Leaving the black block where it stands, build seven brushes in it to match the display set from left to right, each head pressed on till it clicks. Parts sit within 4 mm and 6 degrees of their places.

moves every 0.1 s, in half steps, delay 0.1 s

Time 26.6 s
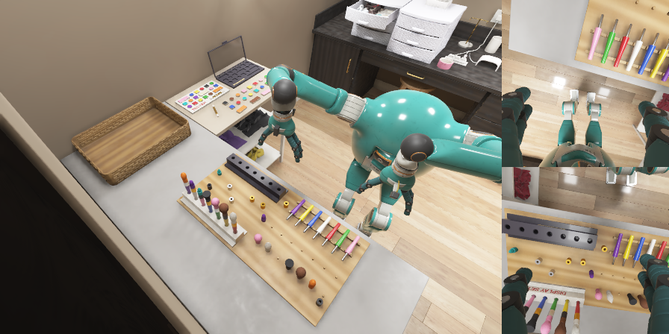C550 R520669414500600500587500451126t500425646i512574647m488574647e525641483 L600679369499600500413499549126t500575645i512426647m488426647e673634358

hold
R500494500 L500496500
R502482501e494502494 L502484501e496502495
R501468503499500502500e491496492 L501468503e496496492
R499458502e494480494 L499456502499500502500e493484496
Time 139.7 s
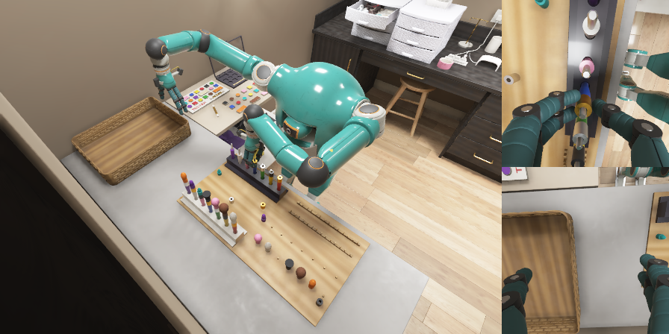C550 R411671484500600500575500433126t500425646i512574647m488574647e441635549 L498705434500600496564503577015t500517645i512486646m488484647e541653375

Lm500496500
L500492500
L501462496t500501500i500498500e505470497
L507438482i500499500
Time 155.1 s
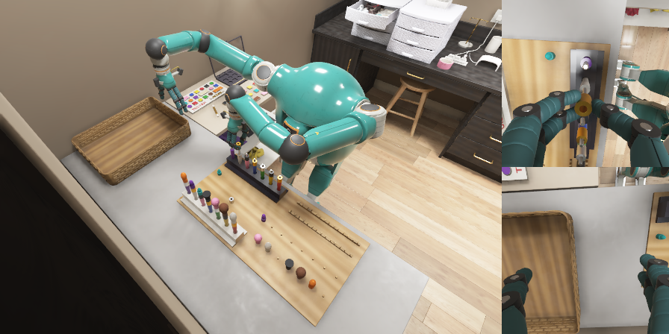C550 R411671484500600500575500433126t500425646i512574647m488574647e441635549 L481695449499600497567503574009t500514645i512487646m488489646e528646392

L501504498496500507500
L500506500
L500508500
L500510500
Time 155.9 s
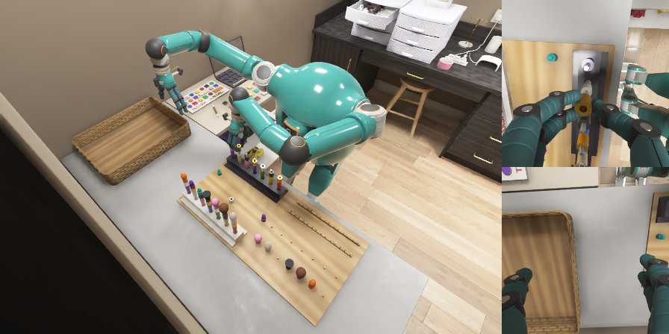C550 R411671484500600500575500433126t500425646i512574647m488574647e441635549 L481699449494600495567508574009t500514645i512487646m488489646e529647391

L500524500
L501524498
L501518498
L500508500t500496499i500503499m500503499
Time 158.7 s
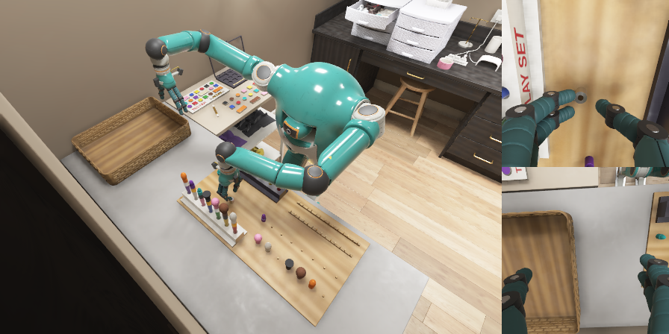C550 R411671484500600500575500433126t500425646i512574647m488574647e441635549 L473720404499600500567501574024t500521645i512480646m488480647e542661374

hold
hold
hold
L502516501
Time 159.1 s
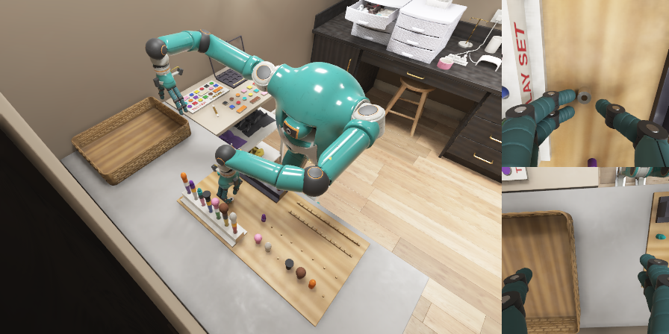C550 R411671484500600500575500433126t500425646i512574647m488574647e441635549 L473721403499600500567501574024t500521645i512480646m488480647e543662374

L500532503
L500534503500500497500
L500526500t500496500i500504500m500505500
L500516500i500505500
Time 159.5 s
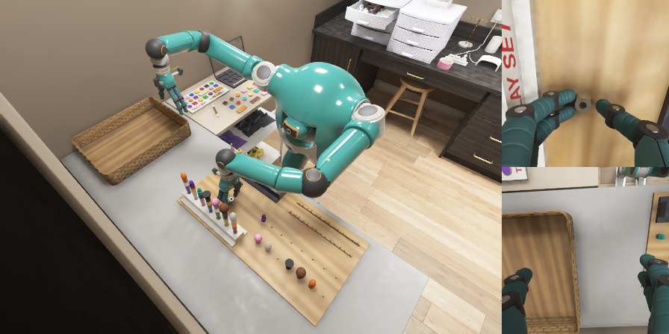C550 R411671484500600500575500433126t500425646i512574647m488574647e441635549 L473727403500600500567500575024t500521645i512480646m488480647e542664374

Lt500496500m500505500
Lt500496500i500505500m500506500
L500500500t500496500i500505500m500505500
Lt500496500i500505500m500506500
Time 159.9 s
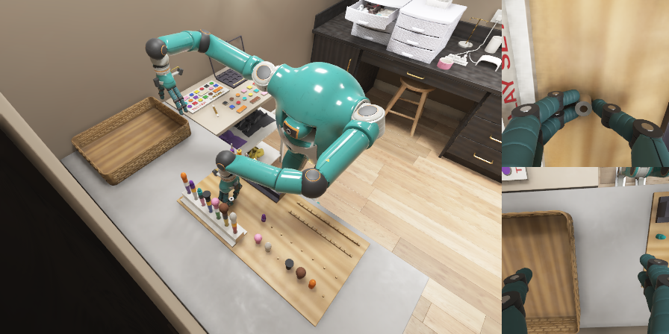C550 R411671484500600500575500433126t500425646i512574647m488574647e441635549 L473728403500600500567500574013t500516645i512486647m488486647e542665375

Lt500501500i500502500m500501500
L500498500t500497499i500502499m500503499
L500488500t500493497i500504498m500505497
L500474503t500490496i500505497m500507497
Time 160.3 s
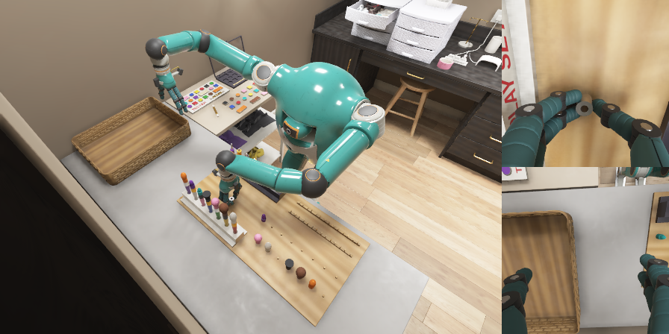C550 R411671484500600500575500433126t500425646i512574647m488574647e441635549 L473728403500600500567500574011t500516646i512488647m488488647e542665375

L501460521i500505498
L500450544499500502500i500505498
L497444563m500507497
L498444574499500502500
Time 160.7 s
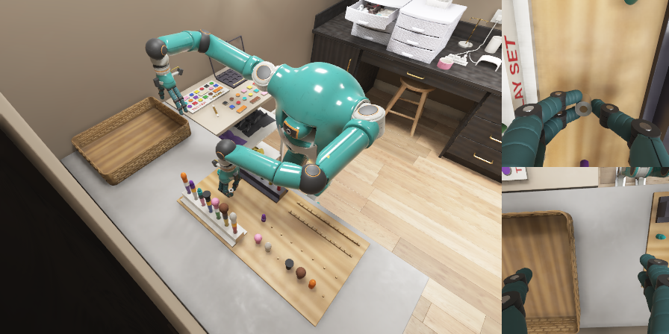C550 R411671484500600500575500433126t500425646i512574647m488574647e441635549 L473719410499600499567501574009t500514645i512488646m488488647e541661375

L499446580
L498446581499500502500
L499446582
L499448582499500502500
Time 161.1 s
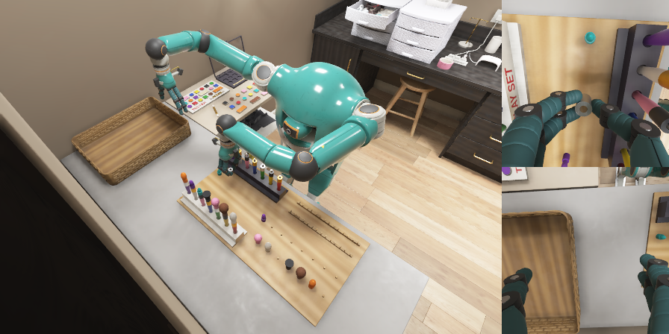C550 R411671484500600500575500433126t500425646i512574647m488574647e441635549 L473706428498600498567503574009t500514645i512488646m488488646e534654382

L498448581
L498450581499500502500
L499456580
L500468575499500502500
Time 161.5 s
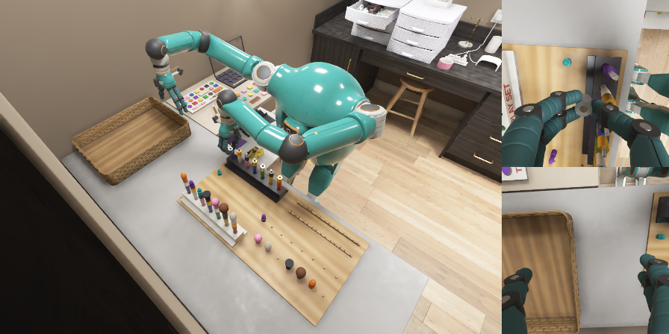C550 R411671484500600500575500433126t500425646i512574647m488574647e441635549 L473696443497600497567504574009t500514645i512488646m488488646e528647393

L499492554
L498514530
L498514512
hold
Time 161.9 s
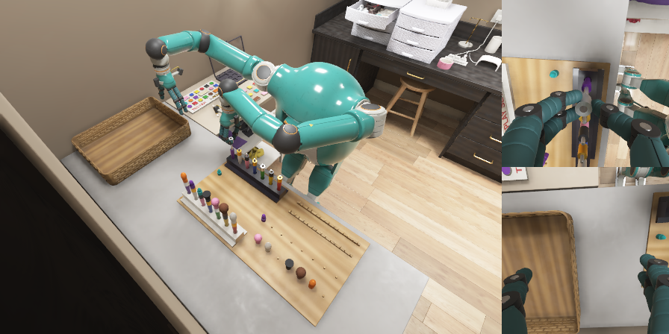C550 R411671484500600500575500433126t500425646i512574647m488574647e441635549 L473694456496600496567505574009t500514645i512488646m488488646e523645402

L500500500
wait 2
L501502498500500497500
L501504498499500494500
L501506498501500496500
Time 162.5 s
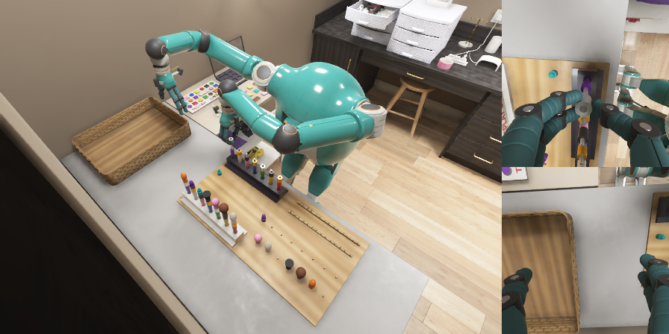C550 R411671484500600500575500433126t500425646i512574647m488574647e441635549 L473695456498600496567504574009t500514645i512488646m488488646e523645402

L501508498
L500508500
L502508501
L502512501
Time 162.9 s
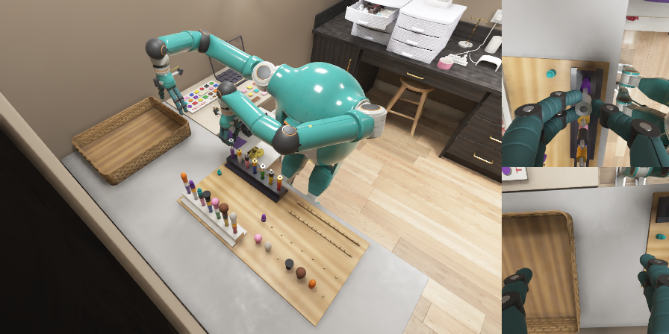C550 R411671484500600500575500433126t500425646i512574647m488574647e441635549 L473696456499600497567503574009t500514645i512488646m488488646e523646402

L500516500
L500520500
L500524500
L500524500
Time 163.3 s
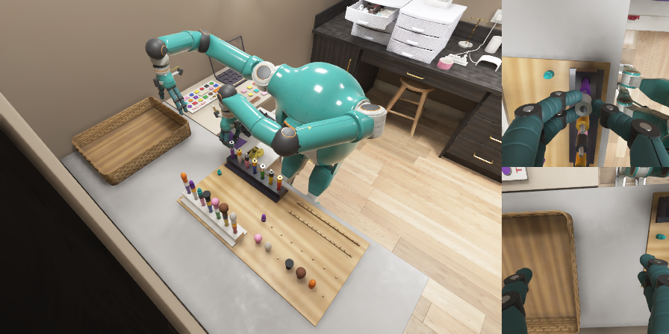C550 R411671484500600500575500433126t500425646i512574647m488574647e441635549 L473700456499600497567503574009t500514645i512488646m488488646e523648402

L502522501499500502500
L502516501
L500510500t500494498i500504499m500505498
Lt500498499i500501499m500502499
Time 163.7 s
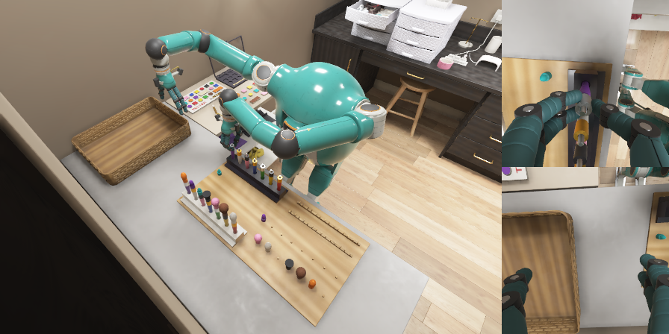C550 R411671484500600500575500433126t500425646i512574647m488574647e441635549 L473704456498600496567504574009t500514645i512488646m488488646e523650401

L500502500t500501500i500499500m500499500
L500502500t500502500i500498500m500498500
Lt500503500i500497500m500497500
Lt500504500i500496500m500496500
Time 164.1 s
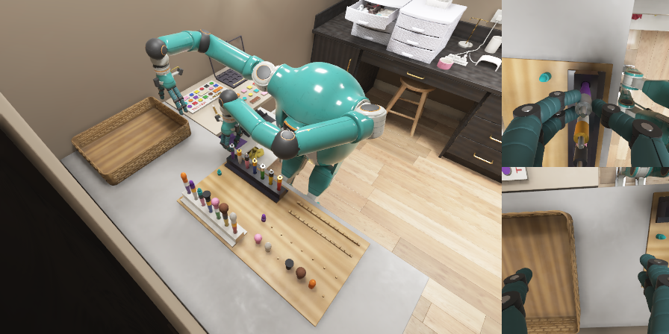C550 R411671484500600500575500433126t500425646i512574647m488574647e441635549 L473705456498600496567504574013t500516645i512486646m488486647e523651401

Lt500505500i500494500m500494500
hold
hold
L501468496t500505500i500495500m500495500
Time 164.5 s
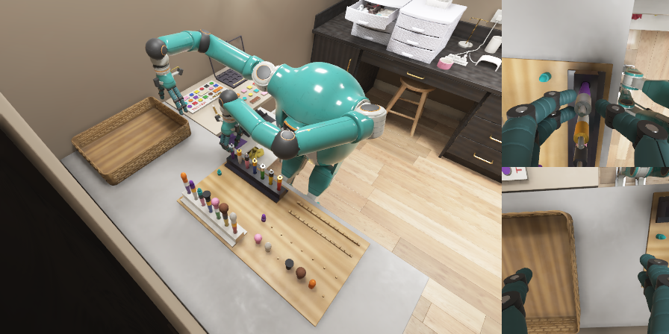C550 R411671484500600500575500433126t500425646i512574647m488574647e441635549 L473705456498600496567504574023t500521645i512481646m488481647e523651401

L504438485
L516442456
L527462424501500498500m500498500
L532486405
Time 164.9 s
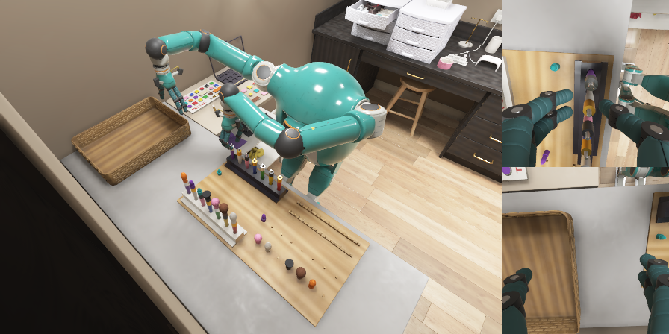C550 R411671484500600500575500433126t500425646i512574647m488574647e441635549 L476695449498600496567504574031t500525645i512477646m488477647e525646398

L535504402
L535514402501500498500
L535516402
L534518403
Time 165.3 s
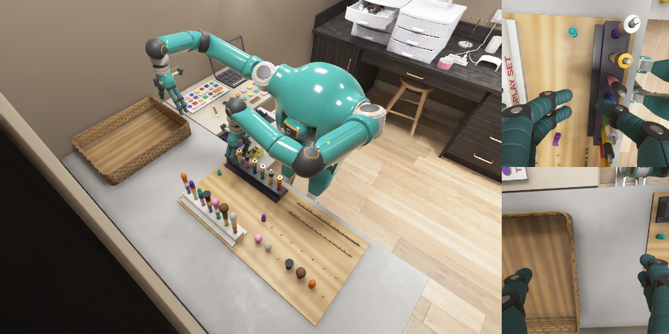C550 R411671484500600500575500433126t500425646i512574647m488574647e441635549 L483695427499600497567503574032t500525645i512476646m488476647e537647380

L534520403
L534522403501500498500
L535520402
L535520402
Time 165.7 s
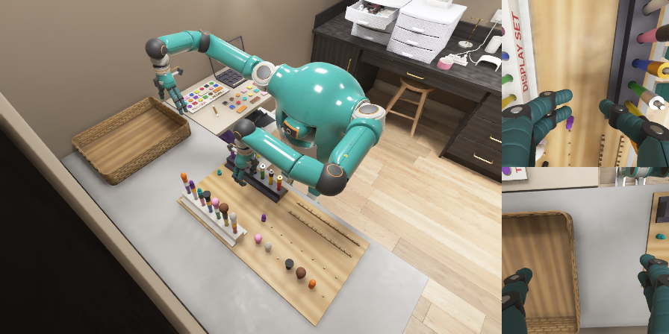C550 R411671484500600500575500433126t500425646i512574647m488574647e441635549 L491700405499600498567502574032t500525645i512476646m488476647e551651367

L534520403500500500500
L534520403
L534520403501500498500
L534520403
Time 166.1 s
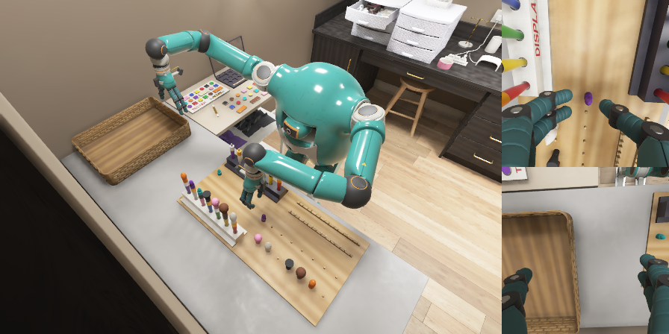C550 R411671484500600500575500433126t500425646i512574647m488574647e441635549 L498704384499600499567502574032t500525645i512476646m488476647e566654358

L532520402
L534520403500500500500
L533522408
L527524421
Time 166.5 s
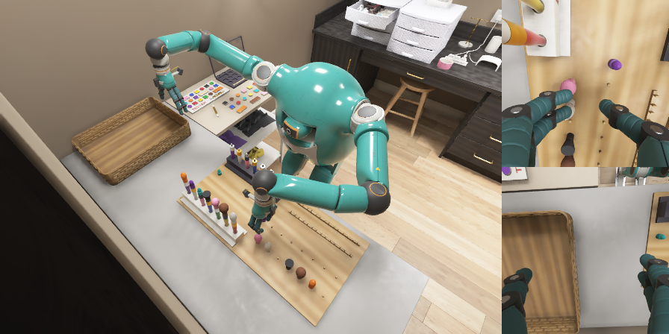C550 R411671484500600500575500433126t500425646i512574647m488574647e441635549 L506709362499600499567501574032t500525645i512476646m488476647e579656354

L520524441500498500500
L510514469
L503504490500500500500
hold
